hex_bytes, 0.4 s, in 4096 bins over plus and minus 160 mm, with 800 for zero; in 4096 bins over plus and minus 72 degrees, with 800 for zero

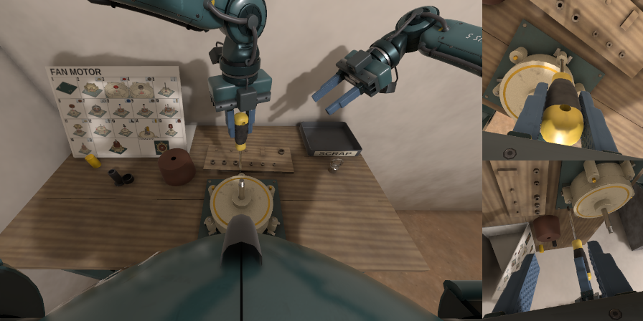R 205 236 400, -72 66 -20, 26 -1 -97, 52. L -2 262 328, 0 100 2, 94 0 34, 32. Base. Head 0 49. Camera 491, 0 75 66, 100 0 0

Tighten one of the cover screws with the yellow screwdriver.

8008008008008008008627C48097F582080C265FF3800800800800800
